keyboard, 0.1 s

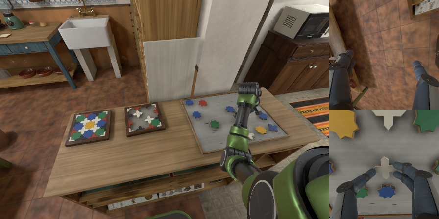R 468 650 542, -2 100 0, -96 -2 -29, 37, tips 0 -27 144, 12 28 146, -12 27 146. L -509 849 -52, -44 90 4, 89 44 -9, 126, tips 0 75 145, 12 -74 147, -12 -74 146. Base. Head -12 47. Camera 1499, 0 73 68, 100 0 0

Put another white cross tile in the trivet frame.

R> a13 r4 q2 x15
